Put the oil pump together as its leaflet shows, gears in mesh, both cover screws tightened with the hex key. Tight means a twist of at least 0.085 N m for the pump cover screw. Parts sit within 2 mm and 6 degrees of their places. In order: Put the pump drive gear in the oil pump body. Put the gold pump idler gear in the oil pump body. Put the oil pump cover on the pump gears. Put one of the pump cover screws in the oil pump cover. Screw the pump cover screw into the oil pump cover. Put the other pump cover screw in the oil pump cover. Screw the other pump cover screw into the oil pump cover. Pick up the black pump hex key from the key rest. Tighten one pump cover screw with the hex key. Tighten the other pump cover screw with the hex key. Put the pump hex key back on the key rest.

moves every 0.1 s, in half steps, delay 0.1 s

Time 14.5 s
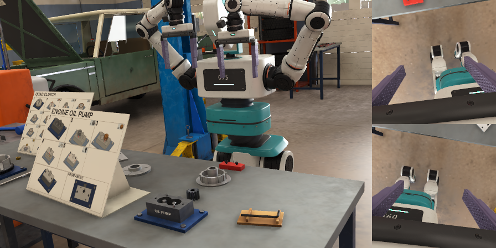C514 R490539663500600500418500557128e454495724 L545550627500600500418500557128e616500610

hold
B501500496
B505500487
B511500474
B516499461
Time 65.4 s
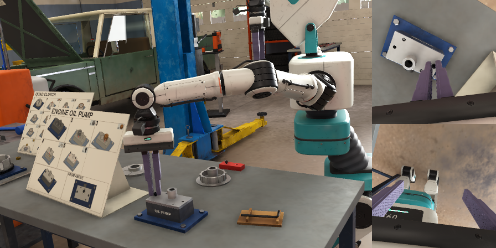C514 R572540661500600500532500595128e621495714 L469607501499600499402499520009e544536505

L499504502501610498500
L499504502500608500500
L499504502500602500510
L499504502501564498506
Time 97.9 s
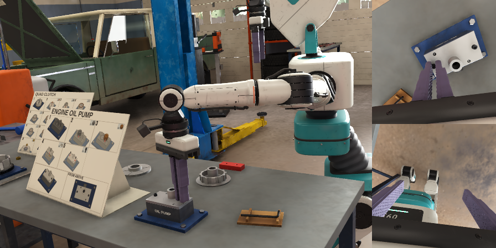C514 R572540661500600500532500595128e621495714 L487607488500600499448500586008e563543489

hold
hold
hold
hold
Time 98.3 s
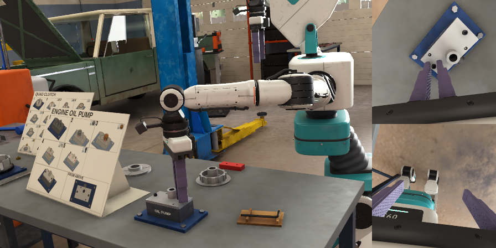C514 R572540661500600500532500595128e621495714 L487607488500600499475500597015e563543489

hold
hold
L501498498502450501500
L501498498502402501500e498500499
L501498498501386498500
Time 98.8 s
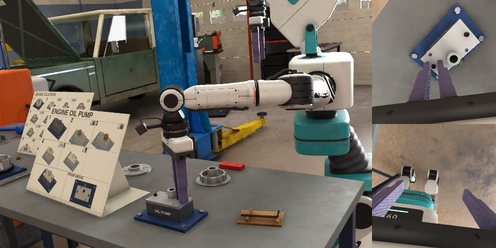C514 R572540661500600500532500595128e621495714 L487608488500600500460500592015e563543489

L500500500501384498500
L500500500500384500500e498502499
L500500500500384500500
L500500500500384500500
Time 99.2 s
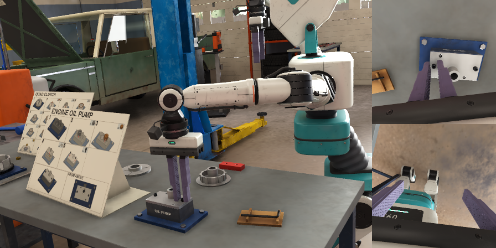C514 R572540661500600500532500595128e621495714 L487607488500600500404500527015e562542490

L500498500499384502500
L500500500500384500500
L500500500500384500500
L500500500500384500500e500500500
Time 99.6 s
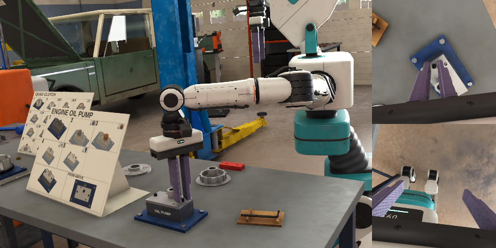C514 R572540661500600500532500595128e621495714 L487607488500600500418500442015e562541490

L499500502500386500500
L501502498500384500500
L500500500499384502500
L500500500500384500500
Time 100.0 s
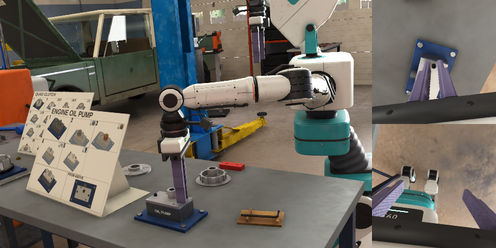C514 R572540661500600500532500595128e621495714 L487607488500600500493500400015e562540490

L500498500500384500500e498496501
L500500500500384500500
L500500500500384500500
L500500500500384500500
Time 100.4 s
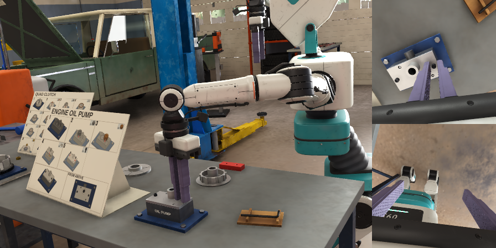C514 R572540661500600500532500595128e621495714 L487607488500600500573500432015e563539490

L500500500500384500500
L500500500500386500500e499494502
L500498500500386500500
L500500500500384500500
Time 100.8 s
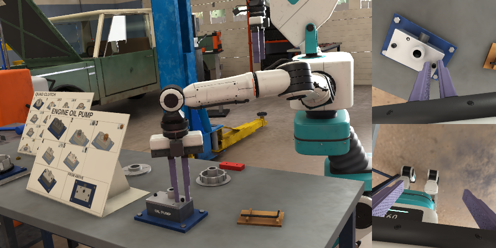C514 R572540661500600500532500595128e621495714 L487607488500600500599500514015e563537491

L500500500500384500500
L500500500500384500500
L500500500500392500485e496488505
L500500500500434500500
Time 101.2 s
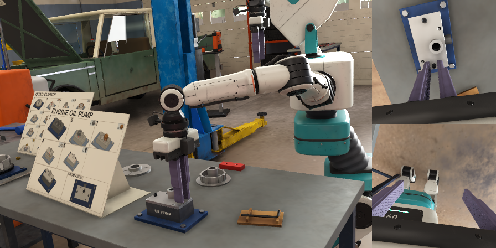C514 R572540661500600500532500595128e621495714 L487607488500600500552500585015e562533492

L500500500500478500500
L500500500
hold
L500500500500500500500
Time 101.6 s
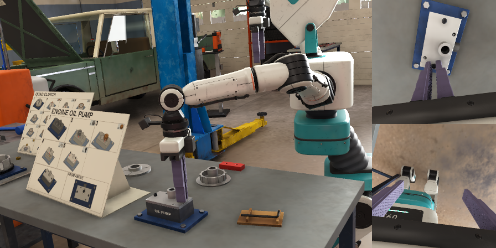C514 R572540661500600500532500595128e621495714 L487607488500600500525500597009e562533493

hold
hold
L500500500500546500500
L500500500500592500500
L500500500500606500500
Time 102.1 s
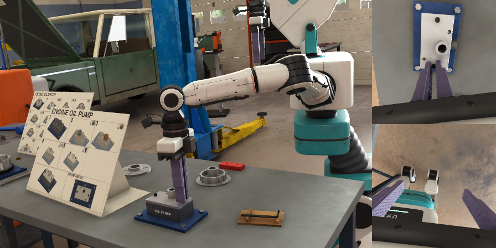C514 R572540661500600500532500595128e621495714 L487607488500600500547500588009e562533492

L500500500500608500500
L501500498500608500500e504518493
L501500498500608500500
L500500500500608500500
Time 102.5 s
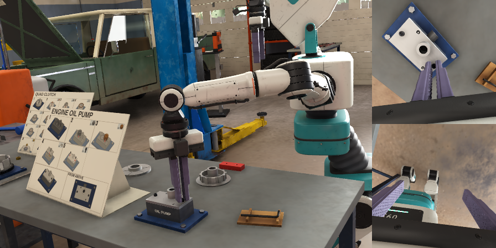C514 R572540661500600500532500595128e621495714 L487607488500600500597500525009e563536491

L500500500500608500500
L500500500500608500500
L501500498500608500500
L501500498500610500500
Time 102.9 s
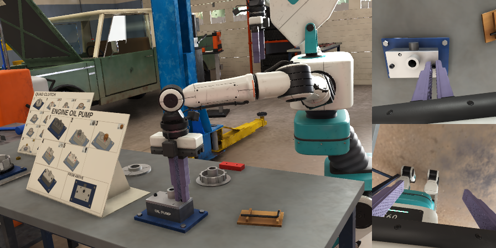C514 R572540661500600500532500595128e621495714 L487607488500600500578500437009e562538491

L500500500499608502500e502514494
L500500500499608502500
L500500500500608500500
L500500500500608500500
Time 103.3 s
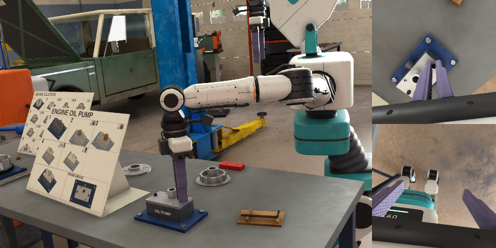C514 R572540661500600500532500595128e621495714 L487607488500600500516500401009e563540490

L500500500500608500500
L500500500500608500500
L500500500500608500500e499510498
L500500500500608500500
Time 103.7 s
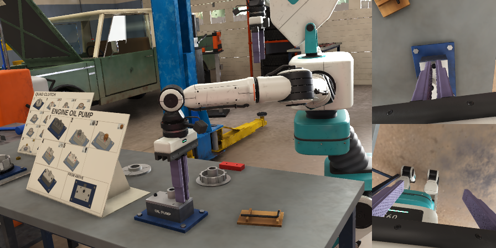C514 R572540661500600500532500595128e621495714 L487607488500600500438500422009e563541490

L500500500500610500500
L500502500500610500500
L500502500500608500500
L500502500500608500500
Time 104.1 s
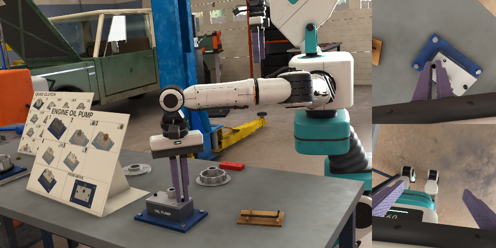C514 R572540661500600500532500595128e621494714 L487607488500600500400500494009e563542489

L500502500500608500500
L500502500500608500500e501510498
L500502500500608500500
L500502500500608500500
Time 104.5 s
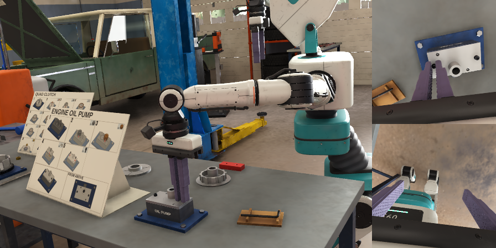C514 R572540661500600500532500595128e621494714 L487607488500600500428500569009e562543489

L500502500500600500510
L500502500500562500506
L500502500500522500500
hold
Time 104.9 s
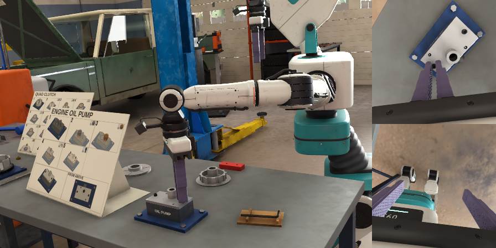C514 R572540661500600500532500595128e621495714 L487608488500600500478500598016e562543489

hold
L500498500
hold
hold
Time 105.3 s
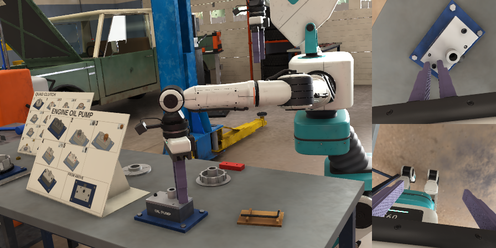C514 R572540661500600500532500595128e621495714 L487608488500600500479500598015e563543489

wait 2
L500500500500454500500
L500498500500408500500
L500498500500392500500e500500500
L500500500500392500500
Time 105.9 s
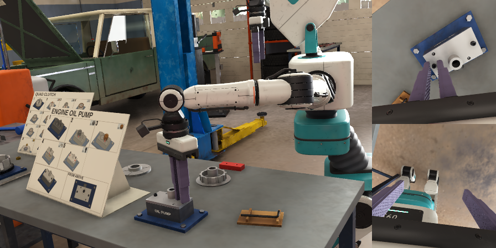C514 R572540661500600500532500595128e621495714 L487607488500600500438500579015e563543489

L500502500500392500500
L498500499500392500500
L500500500500392500500
L500500500500392500500e502504499
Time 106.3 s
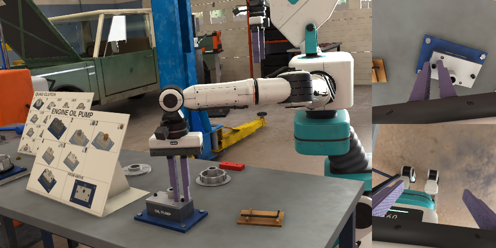C514 R572540661500600500532500595128e621495714 L487608488500600500400500508015e562542490

L500500500500392500500
L500502500500390500500
L500500500499390502500
L500498500499392502500
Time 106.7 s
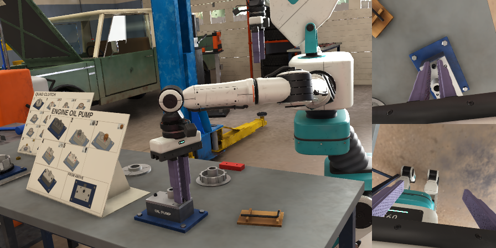C514 R572540661500600500532500595128e621494714 L487608488500600500428500431015e562541490

L500500500500392500500
L500500500500392500500
L500500500500392500500e500500500
L500500500502392501500
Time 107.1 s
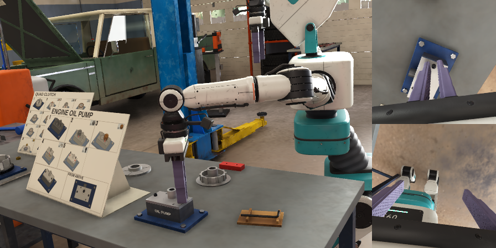C514 R572540661500600500532500595128e621494714 L487607488500600500502500400015e562540490

L500500500500392500500
L500500500500392500500
L500500500500392500500
L500500500500392500500
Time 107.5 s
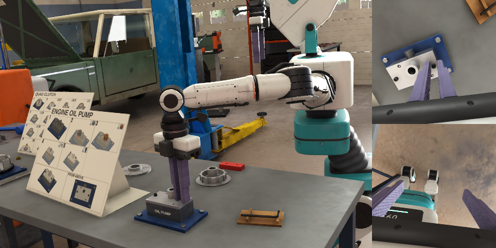C514 R572540661500600500532500595128e621494714 L487608488500600500582500442015e563538490

L500500500500392500500e499494502
L499500502500392500500
L500500500500392500500
L500498500500392500500e497490503
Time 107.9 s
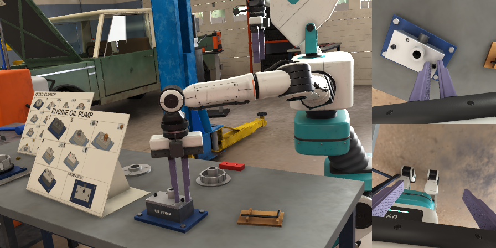C514 R572540661500600500532500595128e621495714 L487608488500600500599500511015e563537491

L500498500500392500500
L500500500500392500500
L500500500500392500500
L500500500501398498485e496492505
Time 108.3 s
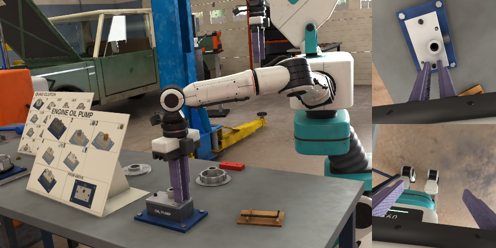C514 R572540661500600500532500595128e621495714 L487607488500600500559500581015e563534492

L500500500500436500500
hold
hold
hold
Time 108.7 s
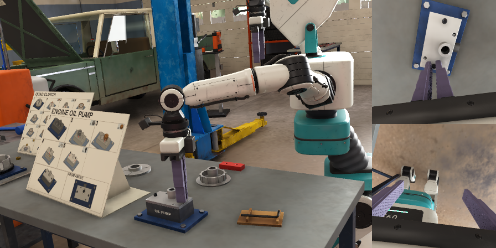C514 R572540661500600500532500595128e621494714 L487607488500600500524500597009e562533492

hold
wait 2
L500502500500546500500
L500502500500592500500
L500502500500606500500
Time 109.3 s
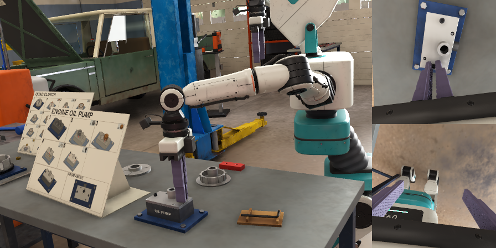C514 R572540661500600500532500595128e621494714 L487607488500600500538500592008e562534492

L500502500500608500500
L501502498500608500500
L501502498500608500500
L500502500500608500500e499514496
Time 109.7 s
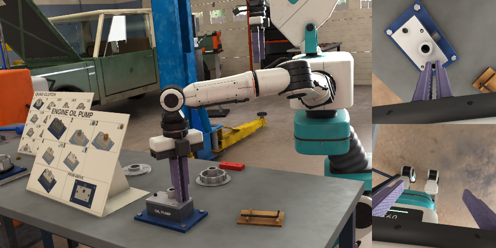C514 R572540661500600500532500595128e621494714 L487607488500600500594500535008e563536491

L500502500498608499500
L500502500500608500500
L500502500500608500500
L499502498500608500500
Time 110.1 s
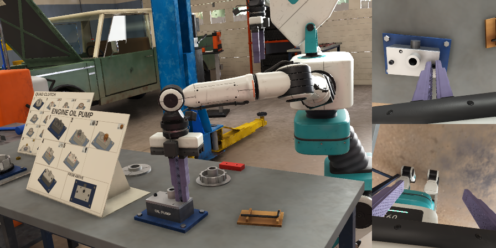C514 R572540661500600500532500595128e621494714 L487607488500600500589500454008e562538491

L498502499500610500500
L498502499500608500500e503514497
L498502499500608500500
L498502499500608500500
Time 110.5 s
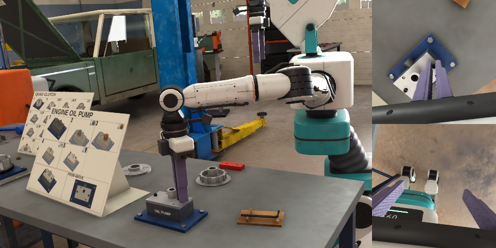C514 R572540661500600500532500595128e621495714 L488607488500600500526500403008e562540490

L498502499500608500500
L498502499502608501500
L498502499502608501500
L500502500500608500500
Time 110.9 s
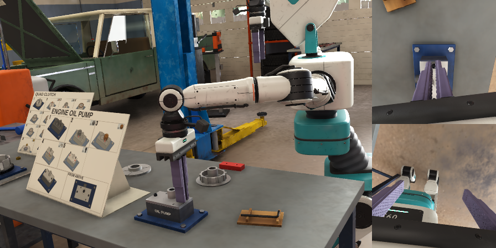C514 R572540661500600500532500595128e621495714 L488607488500600500438500422008e562541490

L500502500499610502500
L500502500500610500500e501514496
L500502500500608500500
L500502500500608500500
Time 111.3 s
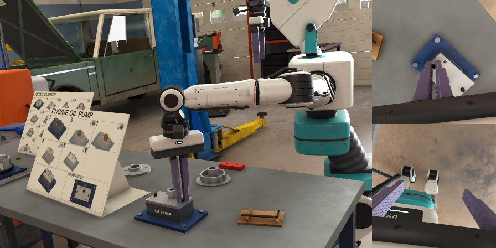C514 R572540661500600500532500595128e621494714 L487607488500600500400500494008e563543489

L500502500500608500500
L500502500500608500500
L500502500500608500500
L500502500500608500500
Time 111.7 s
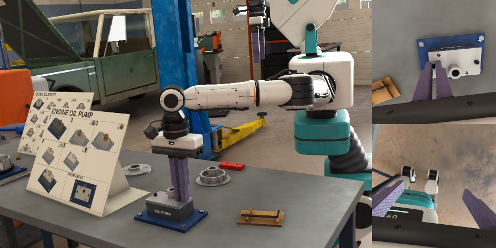C514 R572540661500600500532500595128e621495714 L487607488499600500421500561008e563543489

L500502500500600500510
L500502500498562499507
L500502500498522499500
hold
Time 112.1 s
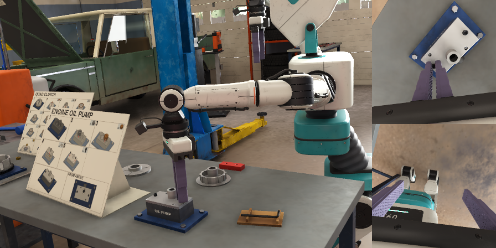C514 R572540661500600500532500595128e621495714 L487607488500600500477500597013e563543489

hold
hold
hold
hold
L500500500
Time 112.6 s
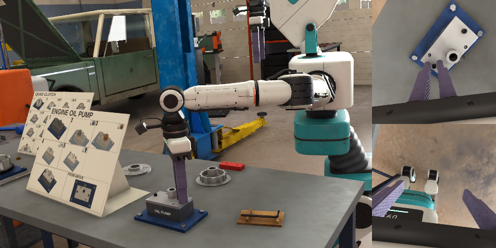C514 R572540661500600500532500595128e621495714 L487608488500600500479500598015e563543489

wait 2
L500500500500454500500
L500500500502408501500e498502499
L500500500502392501500
L500500500500392500500
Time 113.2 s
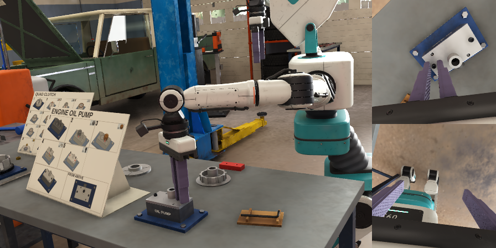C514 R572540661500600500532500595128e621495714 L487608488500600500438500579015e563543489

L500498500500392500500
L500500500500392500500e500500500
L500502500500392500500
L500502500500392500500
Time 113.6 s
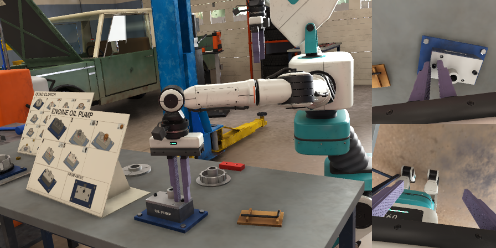C514 R572540661500600500532500595128e621495714 L487608488500600500402500518015e563542489

L500500500500392500500
L500498500502392501500e500498500
L500498500500392500500
L500500500500392500500
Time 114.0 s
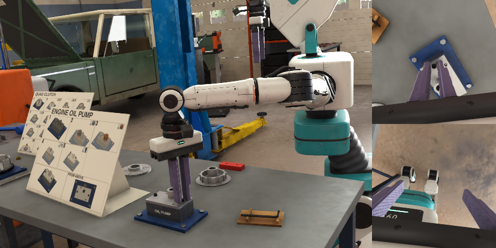C514 R572540661500600500532500595128e621495714 L487608488500600500420500439015e563541490

L500500500500392500500e500500500
L500500500500390500500
L500502500500390500500
L498500499500392500500
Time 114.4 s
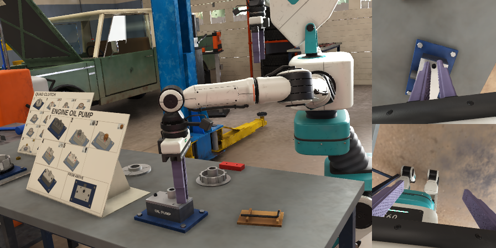C514 R572540661500600500532500595128e621495714 L488608488500600500492500400015e562541490

L500500500500392500500
L500500500500392500500e500498500
L499500502500392500500
L500500500500392500500
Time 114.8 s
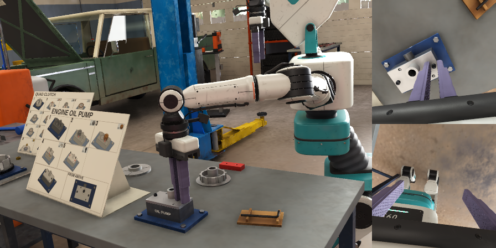C514 R572540661500600500532500595128e621495714 L487608488500600500575500434015e562539490

L500498500500392500500
L500500500500392500500
L500502500500392500500e499494502
L500500500500392500500
